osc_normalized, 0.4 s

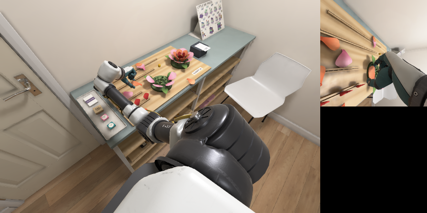R 518 -441 141, -32 -33 -89, 69 -72 2, 27, tips 15 18 124, 14 75 125, 6 44 71, -10 40 63, -22 39 57. Base. Head -53 53. Camera 37 -64 691, 36 -48 -80, -80 -60 0

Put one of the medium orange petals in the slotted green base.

[0.005, -0.115, 0.010, 0.136, -0.031, 0.102, 0.76, 0.000, 0.000, 0.000, 0.000, 0.000, 0.000, 0.000, 0.000, 0.000, 0.000, 0.000, 0.000, 0.000, 0.000, 0.000, 0.000, 0.000, 0.000, 0.000, 0.000]
